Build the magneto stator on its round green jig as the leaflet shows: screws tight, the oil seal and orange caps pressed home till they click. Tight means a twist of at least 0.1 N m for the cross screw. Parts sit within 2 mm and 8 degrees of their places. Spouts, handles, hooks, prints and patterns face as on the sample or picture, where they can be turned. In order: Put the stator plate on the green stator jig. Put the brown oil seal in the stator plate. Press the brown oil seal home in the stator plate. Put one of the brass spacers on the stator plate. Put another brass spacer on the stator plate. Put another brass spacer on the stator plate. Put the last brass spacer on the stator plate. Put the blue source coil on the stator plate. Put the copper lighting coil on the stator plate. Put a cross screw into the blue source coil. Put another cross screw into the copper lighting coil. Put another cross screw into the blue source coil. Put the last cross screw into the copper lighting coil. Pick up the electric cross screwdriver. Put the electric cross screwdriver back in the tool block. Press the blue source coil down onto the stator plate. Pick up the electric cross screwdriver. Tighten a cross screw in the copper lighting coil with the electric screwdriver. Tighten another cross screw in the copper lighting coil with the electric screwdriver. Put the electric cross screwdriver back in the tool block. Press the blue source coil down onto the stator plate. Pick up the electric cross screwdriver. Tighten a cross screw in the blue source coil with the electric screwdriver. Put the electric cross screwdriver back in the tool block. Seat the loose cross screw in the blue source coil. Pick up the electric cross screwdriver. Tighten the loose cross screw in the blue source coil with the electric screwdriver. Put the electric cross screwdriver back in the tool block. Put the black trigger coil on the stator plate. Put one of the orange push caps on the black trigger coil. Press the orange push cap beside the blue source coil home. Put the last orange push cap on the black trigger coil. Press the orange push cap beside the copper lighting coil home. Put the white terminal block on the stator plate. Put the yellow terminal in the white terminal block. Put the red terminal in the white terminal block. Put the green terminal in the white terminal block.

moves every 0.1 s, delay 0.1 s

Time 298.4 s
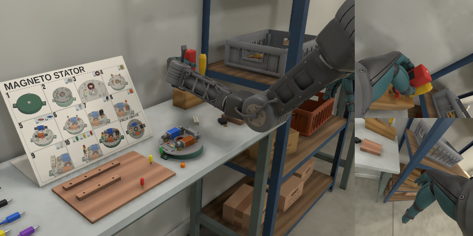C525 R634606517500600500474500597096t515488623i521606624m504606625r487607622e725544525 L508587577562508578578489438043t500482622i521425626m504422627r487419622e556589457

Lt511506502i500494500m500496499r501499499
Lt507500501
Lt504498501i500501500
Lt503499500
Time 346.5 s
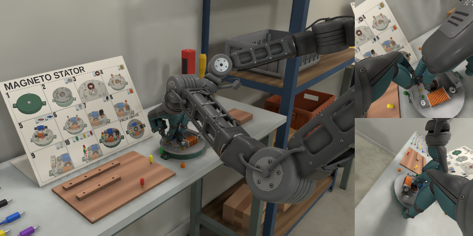C525 R511622492495600497420494440087t515496625i523597625m506598625r490540566e616552516 L489621483510599511574500432001t515464624i516441625m506455563r490457555e545590383

hold
L499494499
Rm495514501 L499493499
hold
Rm495513501
L498494499
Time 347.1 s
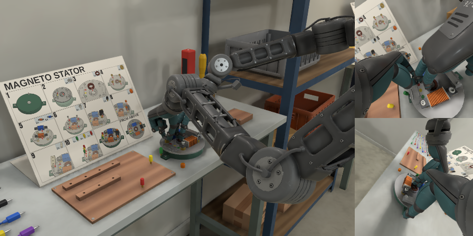C525 R511622492495600497420494440086t515496625i523597625m506598625r490540566e616552516 L489621483510599511574500432001t515463624i516440625m506455563r490457555e545590383

hold
hold
R502516499 L498497499t504478491i504522491
R502514499 L498499499t500499500i500500501
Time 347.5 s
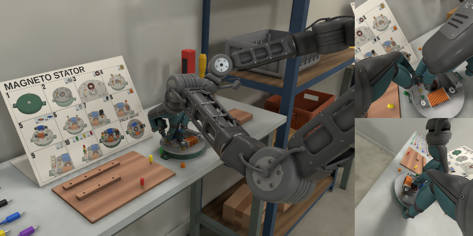C525 R511622492495600497420494440086t515496625i523597625m506598625r490540566e616552516 L489621483510599511574500432001t515464624i516440625m506455563r490457555e544590383

R501511499m495512501 Lt500502500i500497500
R501508499 L499500499t500503499i499496499
R501505499 Lt500506499i499494499m500500502r500501503
R501502498m498507501 Li499496500m500503504r500502506
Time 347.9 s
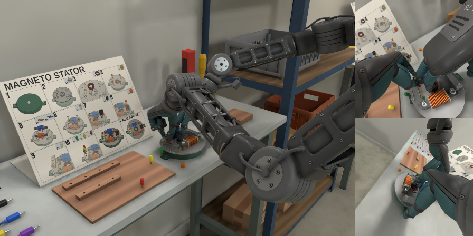C525 R511622493497600498420496440091t515496625i523597625m503606626r490540566e616551516 L488620483510599511574501432007t515468624i516437625m506455563r490457555e544590383

R500500498i501500500m500498500 Li499499501m500500505r500503507
Rm500495500 Lt500501501m500500504r500502506
Rm501493499 Li500501500m500500507r500501505
R501501500m501493499 Lm500500506r500500503
